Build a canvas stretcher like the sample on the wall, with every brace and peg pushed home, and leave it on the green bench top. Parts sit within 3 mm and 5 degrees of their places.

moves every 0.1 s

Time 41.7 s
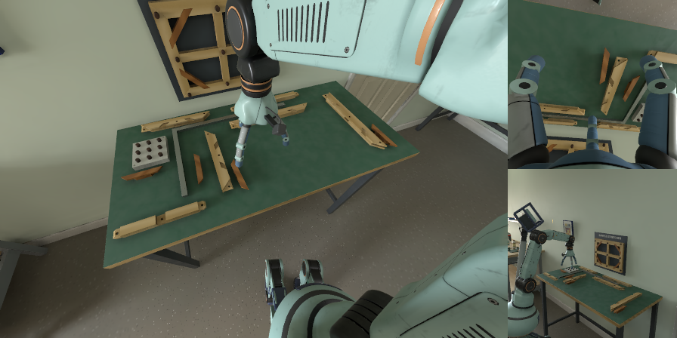C556 R504584330500600500400500501142t500418647i571541647m429541647e549507258

Rt500501500i499500500m501500500
R495504495500495500500t500512500i490494500m510494500
R487509488500488500500
R478516479500479500500t500510499i491495499m509495499
R470522471500471500500t500507499i491495499m509495499
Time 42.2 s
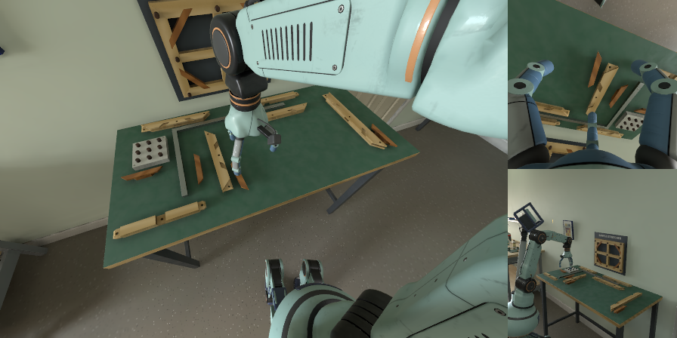C556 R497589323500600500403500477122t500431647i559534647m441534647e548507257

R465526467500466500500t500506500i490495500m510495500
R464526466500465500500t500506500i490494500m510494500
R464527465500464500500t500506500i489494500m511494500
R465527465499465501500t500507500i490494500m510494500
R464527464499464501500t500508500i490494500m510494500
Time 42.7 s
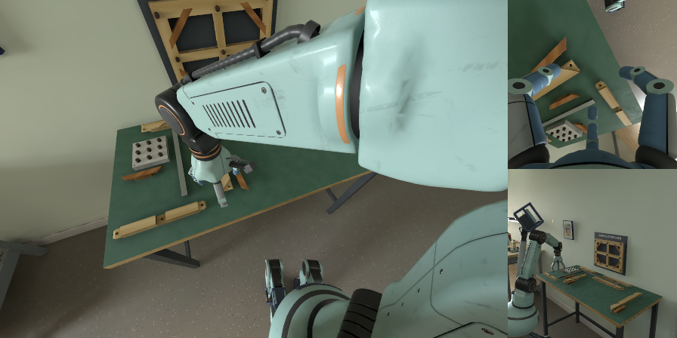C556 R478604304501600500438500422091t500441646i544526647m456526647e543508257

R464526466499465500500t500508500i490494500m510494500
R470522472500472500500t500509500i490494500m510494500
R484512485500485501500t500509500i491495500m509495500
R497503496t500511500i496497500m504497500
Rt500512500i497498500m503498500
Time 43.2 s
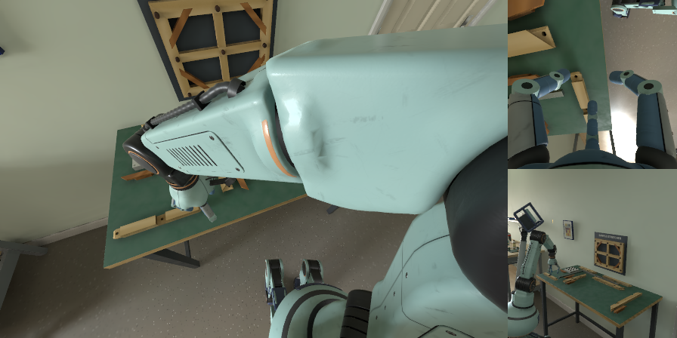C556 R468611295500600500467500406063t500456647i532519647m468519647e536510259

Rt500501500i498499500m502499500
Rt500505499i489494497m511494497
Rt500505500i499500500m501500500
R506500498500498500500t500509499i493496498m507496498
R516500494500495500500t500503500i504502501m496502501
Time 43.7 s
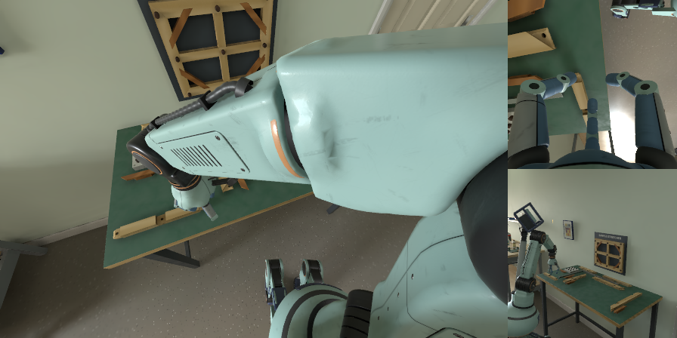C556 R470611294500600500469500405047t500466646i526515645m474515645e537509258

R529500490500491500500i504502501
R541500486499487500500
R545505484499485500500
R543513485500485500500
R534516488500488499500
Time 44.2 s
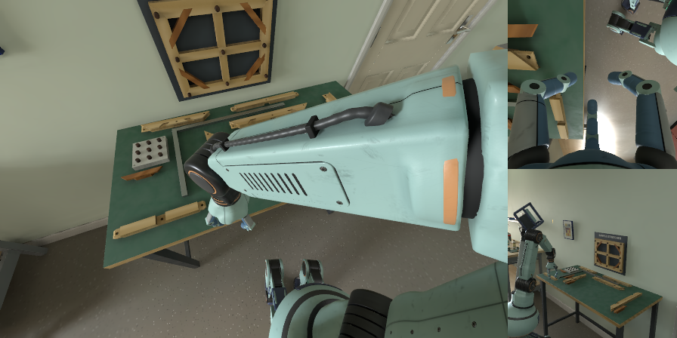C556 R491615287499600500493500400054t500465646i531518647m470517646e552505250

R523515491500491499500
R511511496500495499500
R504505499
hold
R500500500
hold
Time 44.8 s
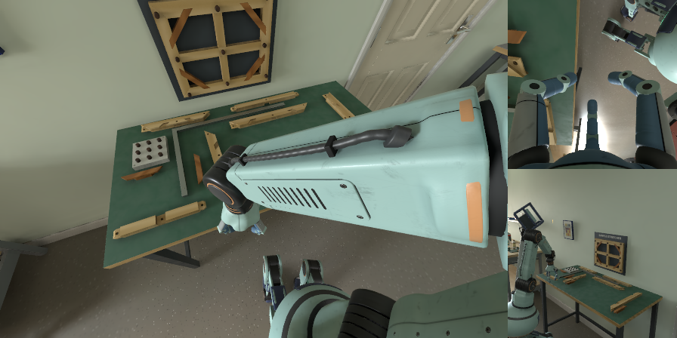C556 R496619285500600500499500400054t500465646i531518647m470517646e554505248

B502502502
B507507509
B514513518
B521520526
B527525533
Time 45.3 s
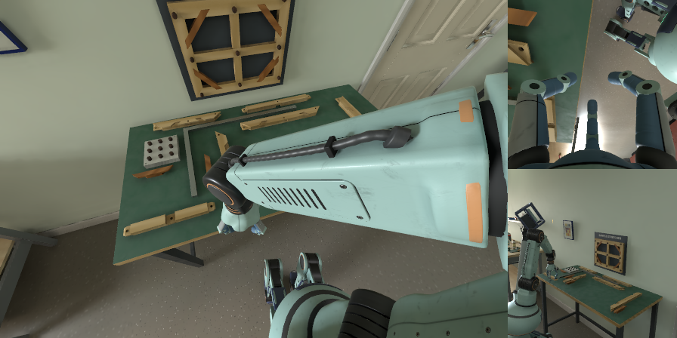C556 R496619285500600500499500400054t500465646i531518647m470517646e555505247

B531530539
B535534545
B537536547
B537536547
B536535546
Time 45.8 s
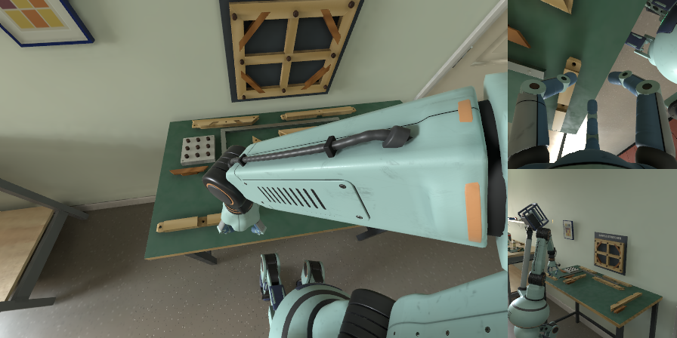C556 R496619285500600500499500400054t500465646i531518647m470517646e556505246

B534534544
B531530540
B526525534
B521520527
B515514519
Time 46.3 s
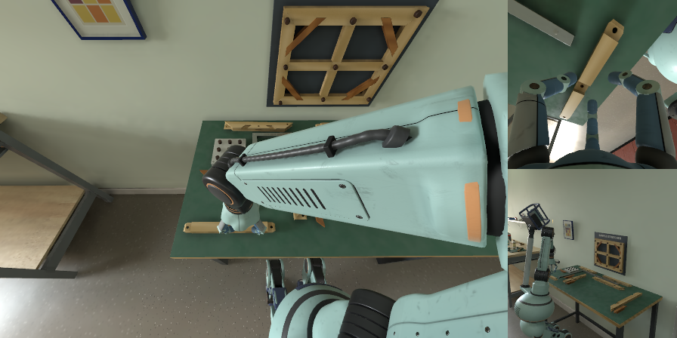C556 R496619285500600500499500400054t500465646i531518647m470517646e555505247

B508508510
hold
hold
hold
hold
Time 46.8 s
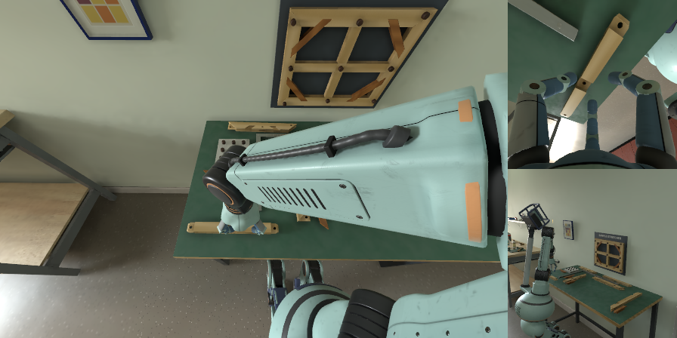C556 R496619285500600500499500400054t500465646i531518647m470517646e554505248

hold
hold
hold
R502511498
R504523496500499500500
R505528495
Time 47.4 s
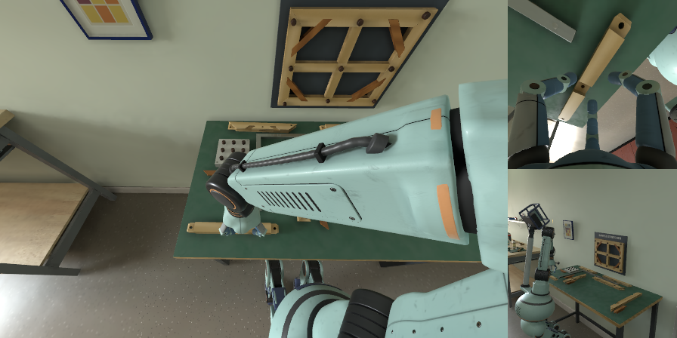C556 R497623284500600500499500400054t500465646i531518647m470517646e552505250

R504527496
R503524498
R501519499t500505500i495497500m505497500
R500510500t500511500i490494500m510494500
Rt500511500i489494500m510494500
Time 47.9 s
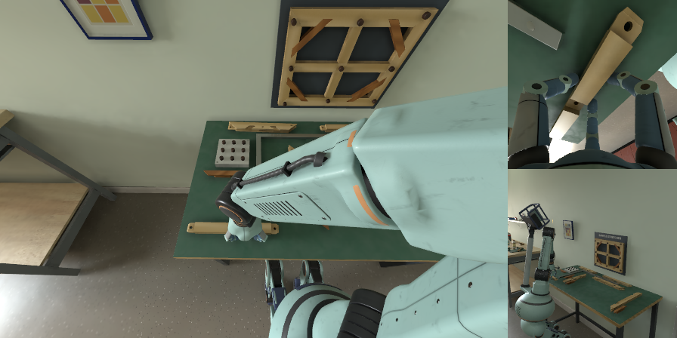C556 R498634283500600500500500400045t500470646i527515647m474515646e546507254

Rt500508501i489494500m510494500
Rt500504498i496496497m504496497
Rt500513494i488490492m513490492
Rt500522489i480484486m520485486
Rt500524488i481484487m519485487
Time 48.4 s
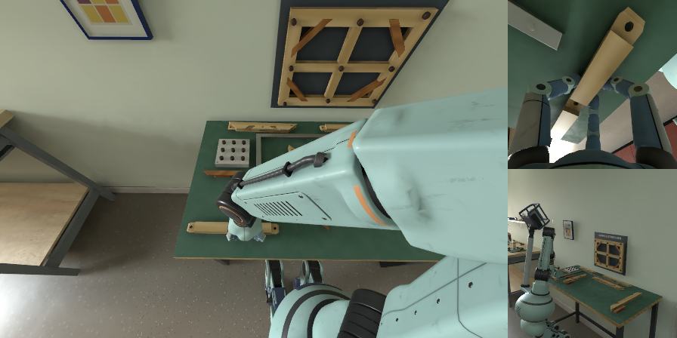C556 R498634283500600500500500400028t500472647i514512643m486512643e546507254

R500498500t500527487i486484490m514484490
R500486500t500525489i493483494m507483494
R501473500i496482495m504482495
R504468501500502500500i497482495m503482495
R510471505500506500500t500526488i498481494m502481494
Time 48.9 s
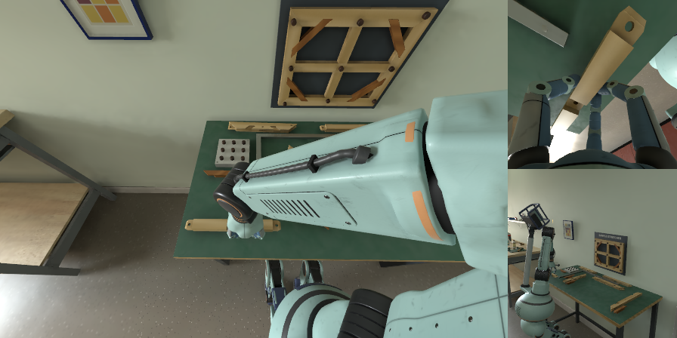C556 R498625284500600500499500400022t500471647i508511642m492511642e553505249

R526479513500512500500
R543488521501517500500i500481494m501481494
R554494525501520500500t500527487i501481495m500481494
R558498525501521499500i502481496m499480495
R560500526501522499500
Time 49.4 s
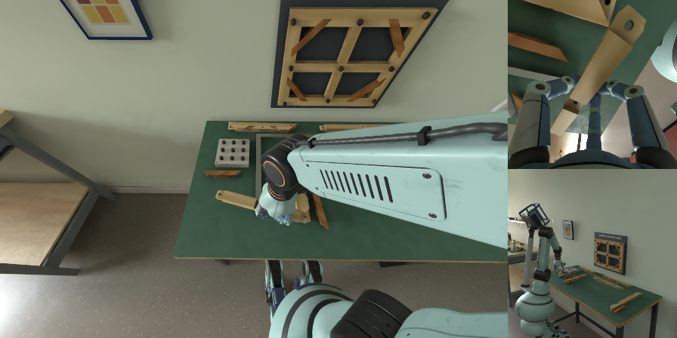C556 R521619294499600501468500405022t500471647i508510642m492510642e561503238

R561501525501522498500i504481496m497480495
R561501524501522498500
R561500523501522498500
R562500521501522498500
R563501519501522498500
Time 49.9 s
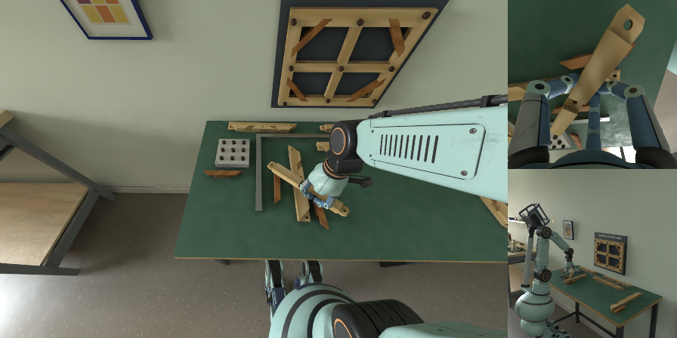C556 R553619307500600501433501426022t500470647i509510642m491509642e556503238

R563501516501522498500
R564500513501522497500
R565500510501522497500t500529486m497482496
R566501507501523498500
R565501503500522498500
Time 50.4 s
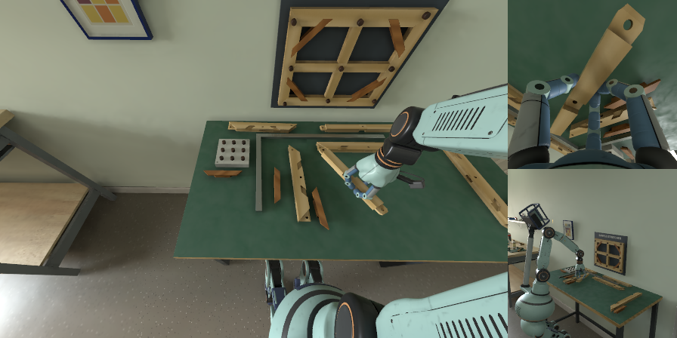C556 R587619313502600502408502460022t500470647i509510642m491510642e557505249

R565502502500522497500
R562509503500522497500
R555517505500520498500
R542521505500516498500i504482497
R526519504500511498500
